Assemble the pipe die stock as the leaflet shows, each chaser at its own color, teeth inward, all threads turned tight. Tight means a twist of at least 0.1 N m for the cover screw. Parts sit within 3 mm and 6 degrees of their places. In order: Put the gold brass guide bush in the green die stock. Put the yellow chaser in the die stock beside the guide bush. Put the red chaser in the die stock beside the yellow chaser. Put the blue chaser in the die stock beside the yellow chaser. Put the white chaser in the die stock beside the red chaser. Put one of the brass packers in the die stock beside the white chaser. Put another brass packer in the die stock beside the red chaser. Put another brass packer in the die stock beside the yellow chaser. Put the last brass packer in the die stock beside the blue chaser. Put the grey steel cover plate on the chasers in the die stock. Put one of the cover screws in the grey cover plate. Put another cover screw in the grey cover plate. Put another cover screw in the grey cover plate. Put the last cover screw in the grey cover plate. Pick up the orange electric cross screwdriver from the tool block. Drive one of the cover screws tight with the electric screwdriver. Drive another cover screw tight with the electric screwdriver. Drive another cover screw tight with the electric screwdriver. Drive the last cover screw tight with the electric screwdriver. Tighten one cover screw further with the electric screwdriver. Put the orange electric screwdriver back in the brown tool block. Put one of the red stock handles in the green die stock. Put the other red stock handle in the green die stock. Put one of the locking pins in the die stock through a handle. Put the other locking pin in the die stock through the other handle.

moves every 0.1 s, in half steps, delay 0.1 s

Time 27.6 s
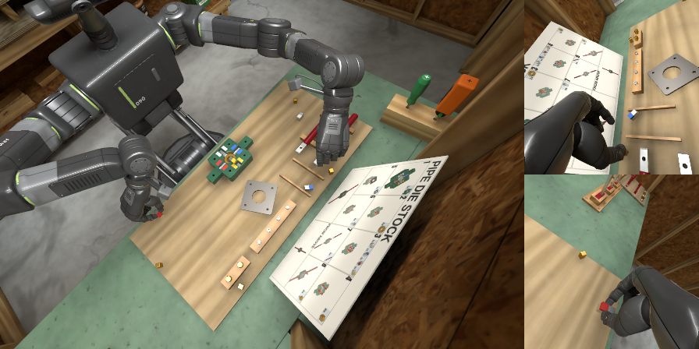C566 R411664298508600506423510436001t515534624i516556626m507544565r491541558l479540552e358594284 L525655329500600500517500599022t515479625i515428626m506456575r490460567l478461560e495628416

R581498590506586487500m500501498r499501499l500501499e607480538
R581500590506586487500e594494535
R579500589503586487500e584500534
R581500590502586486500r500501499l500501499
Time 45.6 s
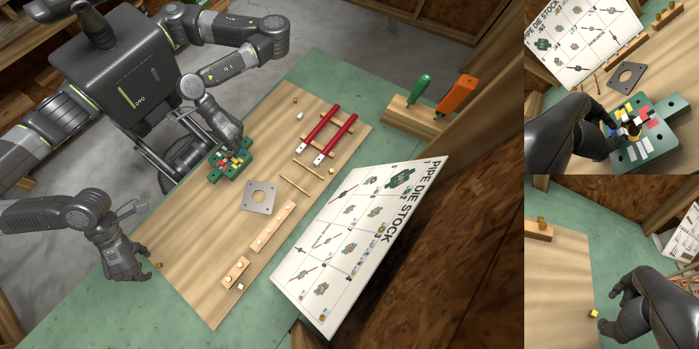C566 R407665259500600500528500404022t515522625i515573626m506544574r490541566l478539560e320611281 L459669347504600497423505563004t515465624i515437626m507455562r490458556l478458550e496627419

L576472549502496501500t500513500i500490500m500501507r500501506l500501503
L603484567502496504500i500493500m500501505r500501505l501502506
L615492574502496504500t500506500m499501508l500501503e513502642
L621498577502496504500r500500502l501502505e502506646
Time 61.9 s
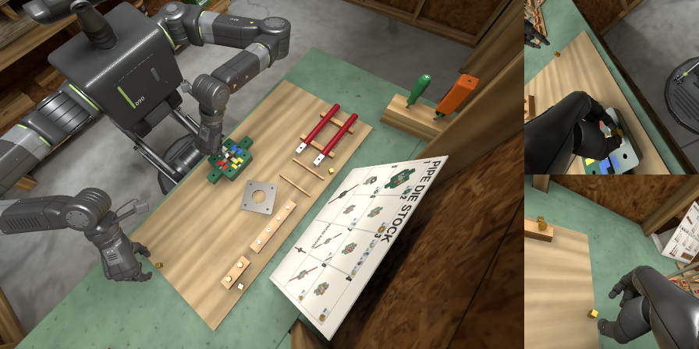C566 R407665259500600500528500404022t515522625i515573626m506544574r490541566l478539560e320611281 L446669348517596521560473575000t516463624i516441625m507455563r490457556l478458551e496631419

L495500496
L496498499492500506500
L503498505479500516500
L510500513468500525500
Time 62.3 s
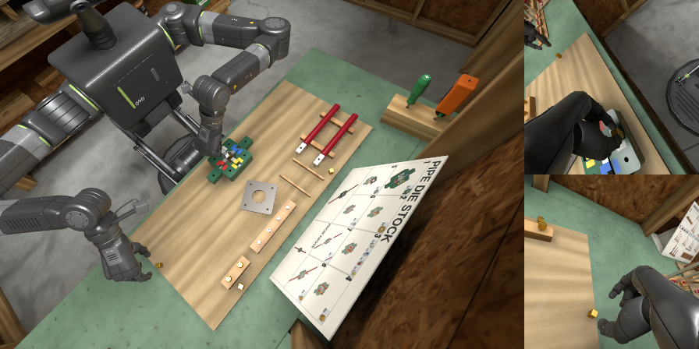C566 R407665259500600500528500404022t515522625i515573626m506544574r490541566l478539560e320611281 L446670347513598516561480576000t515464624i516441625m507455563r490457556l478458551e496633422

L513502516465500528500
L508506515476500522500
L503508508487500512500
L500508506
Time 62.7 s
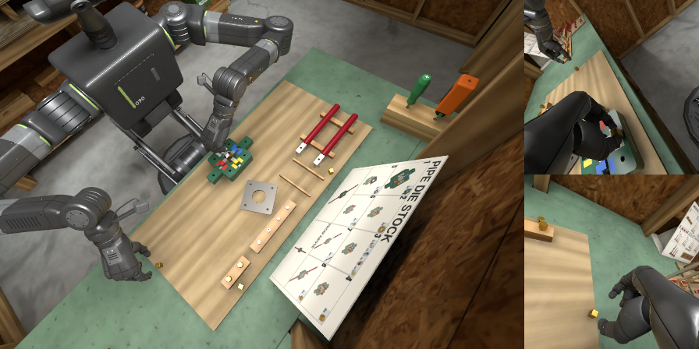C566 R407665259500600500528500404022t515522625i515573626m506544574r490541566l478539560e320611281 L447671349499600499563502578000t516463624i516441625m507455563r490457556l478458551e498641434

hold
Lt501490497i502512496
L500498503
hold
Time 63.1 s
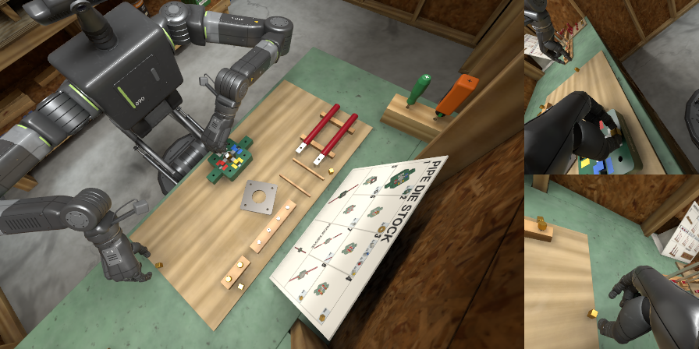C566 R407665259500600500528500404022t515522625i515573626m506544574r490541566l478539560e320611281 L447671349498600498563502578000t515463624i516441625m507455563r490457556l478458551e498642435

Lt501494498i501508497
L500496503t500498500i500502500
L500494503t500501500i500499500
L500492503t500501500i500498500
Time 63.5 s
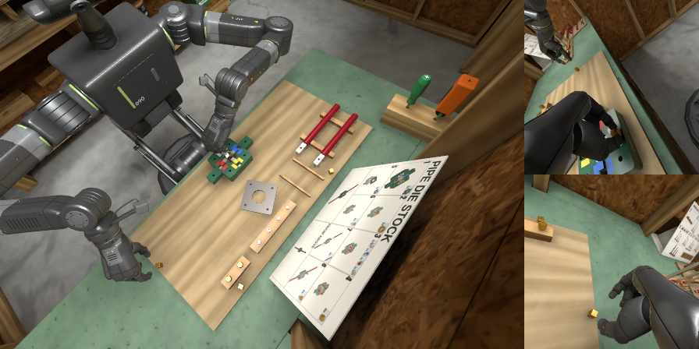C566 R407665259500600500528500404022t515522625i515573626m506544574r490541566l478539560e320611281 L447671349498600499563502578002t515464624i515440626m507455563r490457556l478458551e498641435

L500488503t500502500i500498500
L505474504500498500500t500502500i499498500
L517460511500494500500t500507500i499494500m500500502r500501502l500501501
L549452526500486500500t500512500i499489500m500503504r500504504l500500503
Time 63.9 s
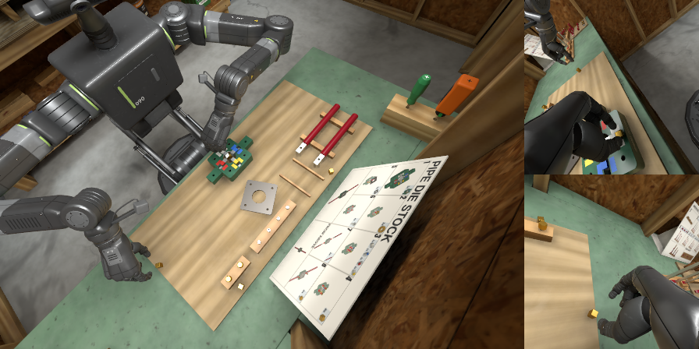C566 R407665259500600500528500404022t515522625i515573626m506544574r490541566l478539560e320611281 L448667349498600499561502579007t515467624i515437626m507455563r490457556l478458551e498639435

L581456540500478500500t500511500i500491500m500500505r500501505l500501503
L609464554501472498500m500500504r500501503l501502506e503476589
L621474561501470498500m500500506r500499504e496480597
L628478562501470498500m499500506r500500504l500500503e492482593
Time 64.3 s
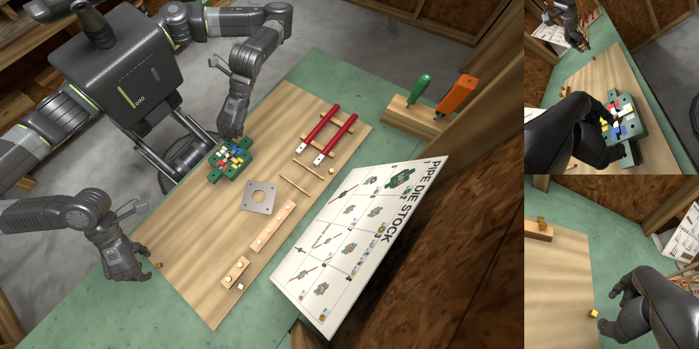C566 R407665259500600500528500404022t515522625i515573626m506544574r490541566l478539560e320611281 L467660358499600499548502588021t515478624i515428626m507456569r490459561l478461557e498635451

L628480562501470498500l500500502
L627480561501470498500m500500502r500500502
L618480559501472498500m500500501
L606482554501474498500m500500501r500501501
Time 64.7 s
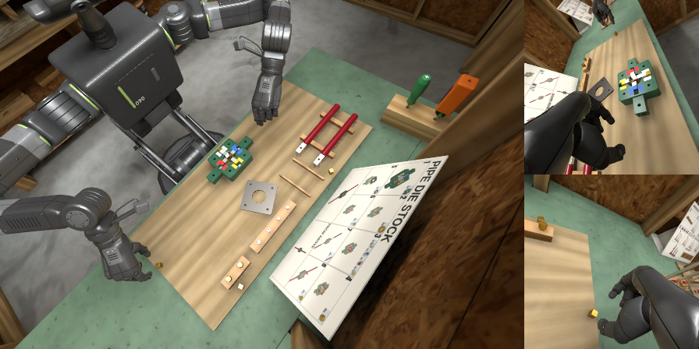C566 R407665259500600500528500404022t515522625i515573626m506544574r490541566l478539560e320611281 L491657370500600499529501596022t515478624i515427626m506457573r490459565l478461559e496633466

L586484544503478500500r500501501
L565488532501484498500
L544490522501490498500r500500501
L524494512501494498500
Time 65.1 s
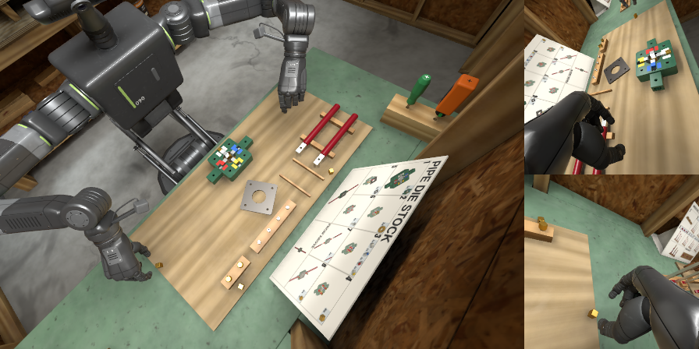C566 R407665259500600500528500404022t515522625i515573626m506544574r490541566l478539560e320611281 L505655377500600500518500598022t515478624i515427626m506457574r490460566l478461559e494633470

hold
hold
hold
hold
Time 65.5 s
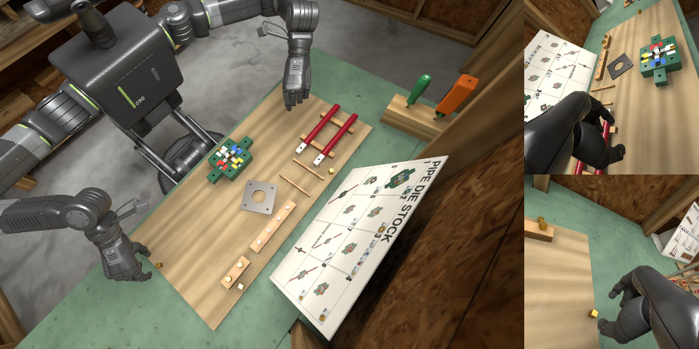C566 R407665259500600500528500404022t515522625i515573626m506544574r490541566l478539560e320611281 L506654377500600500517500599022t515478624i515427626m506457574r490460566l478461559e494632470

hold
R497498500 L497498500
hold
L497498500
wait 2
R499514502t500502500i500497500
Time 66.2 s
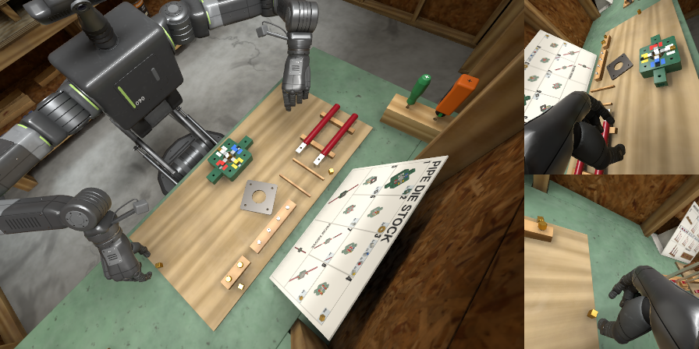C566 R407665259500600500528500404022t515522625i515573626m506544574r490541566l478539560e320611281 L506654377500600500517500599022t515478624i515427626m506457574r490460566l478461559e494632470

R499532502t500505500i500493500
R499548502t500505500
R499552502501500498500t500505500i500493500
R499546502t500505500i500493500
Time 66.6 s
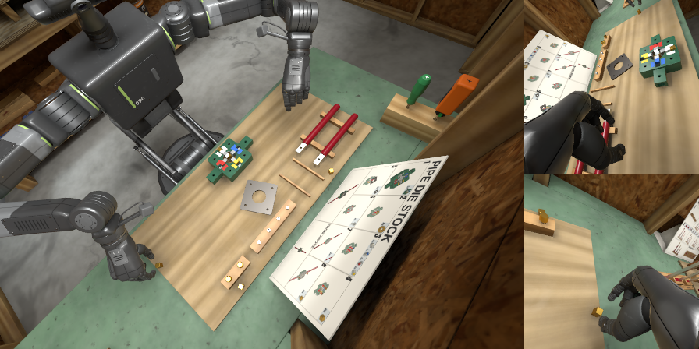C566 R407673259500600500528500404013t515527625i515566626m506544574r490541566l478539560e321613280 L506654377500600500517500599022t515478624i515427626m506457574r490460566l478461559e494632470

R497536503t500505500i500493500
R499518502t500504500i501492500 L499498502
R499506502t500505500i501492500
Rt500505500i501492499
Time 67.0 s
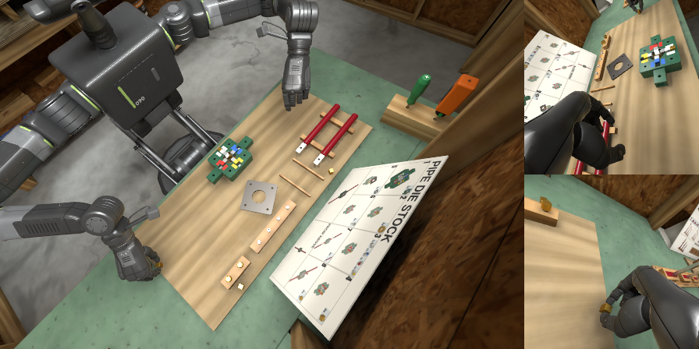C566 R407678259500600501528500404004t515532625i516558627m506544574r490541566l478539560e321615280 L506654377500600500517500599022t515478624i515427626m506457574r490460566l478461559e494632470

Rt500503500i501496499
Rt500504498i501493497l500500499
Rt501509497i502489496m500500497r500500498l501500498
Rt501513496i502486495r500500497l501500497
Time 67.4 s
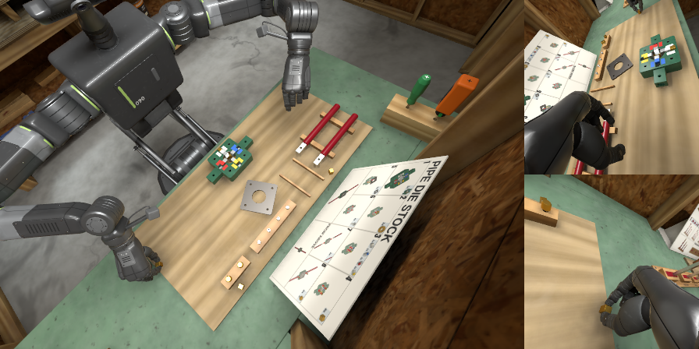C566 R407678259500600501528501404002t515532624i516555626m506544573r490541565l479539559e321615280 L506654377500600500517500599022t515478624i515427626m506457574r490460566l478461559e494632470

R499486502i502488496m500500497
R499464502i502488496m500500497r500500497l501500497
R505442512502496501500t502512496m500500497r500500497
R518428531504490501500m500500497l500500498
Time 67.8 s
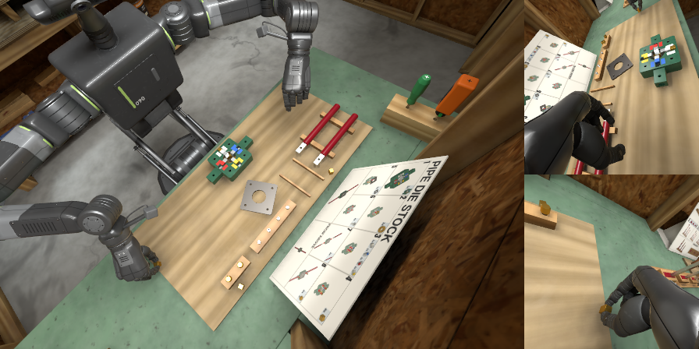C566 R407673260500600501528501404001t515533624i516555626m506544569r490540561l479539555e321614280 L506654377500600500517500599022t515478624i515427626m506457574r490460566l478461559e494632470

R536438562509482502500m500500497r500500497l500500498 L499498502
R554460591512478505500
R566482611513474506500i502487495m500500497r500501497l500501498e575460493
R572492619515474507500e586454495
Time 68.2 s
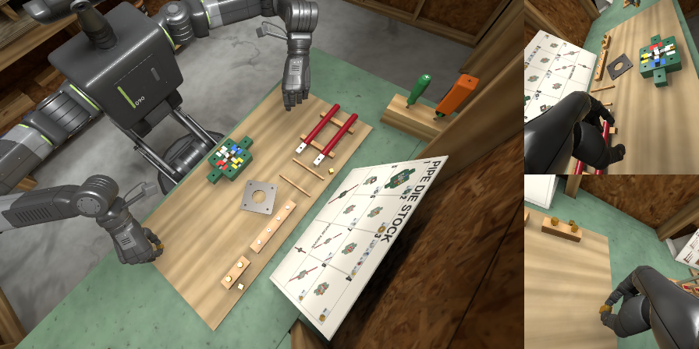C566 R416664275497600507540508409001t515533624i516555626m506544566r491540558l479539553e329608280 L506654377500600500517500599022t515478624i515427626m506457574r490460566l478461559e494632470

R571496621513474506500m500500497e597456501
R569498619513474506500m500501498r499501499l500501499
R569500619515474507500
R571498621513474509500
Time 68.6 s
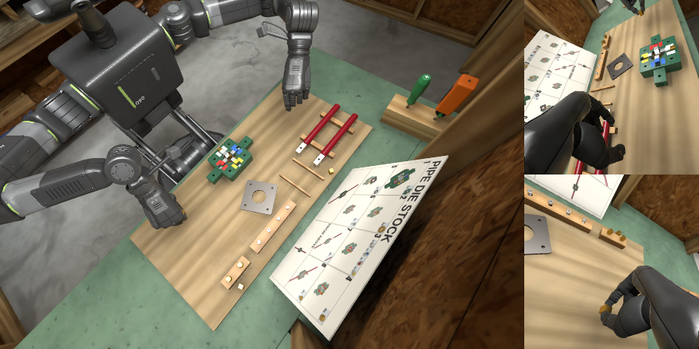C566 R430664299490598515555518418002t515533624i516555626m506545563r490542557l478541552e348600280 L506654377500600500517500599022t515478624i515427626m506457574r490460566l478461559e494632470

R570498618513474509500r500501499l500501499e612478522
R570498618512474508500e612480529
R563500608512476508500e602490532
R553502595509478508500e591496532 Le499494504
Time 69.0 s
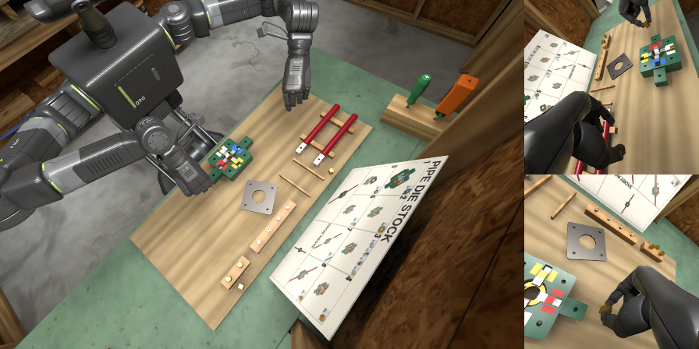C566 R443664321481596520566528431002t515533624i516555626m506545563r490542556l478542551e370597285 L506654377500600500517500599022t515478624i515427626m506457574r490460566l478461559e494632470

R540510571508484506500e573504528
R526514546505488504500
R512516526
R504508511
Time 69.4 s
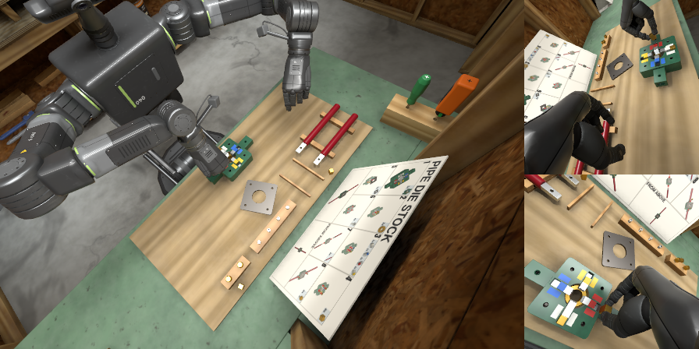C566 R449667332475594521571533438002t515533624i516555626m506545563r490542556l478542551e380597290 L506654377500600500517500599022t515478624i515427626m506457574r490460566l478461559e494631471

R502500501501500498500
R498498499
hold
hold
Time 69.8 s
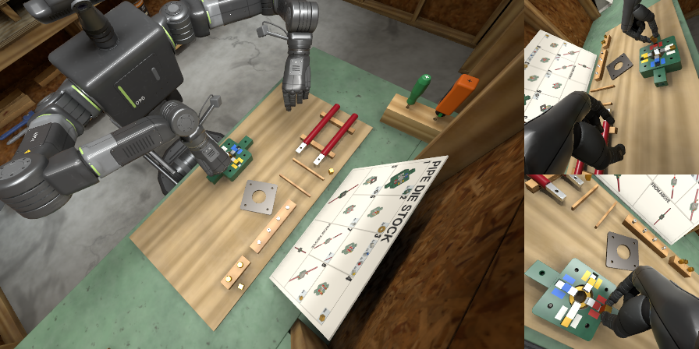C566 R449667332475594522571533438002t515533624i516555626m506545563r490542556l478542551e381598290 L506654377500600500517500599022t515478624i515427626m506457574r490460566l478461559e494631471

hold
R497498497
hold
hold
R496498499
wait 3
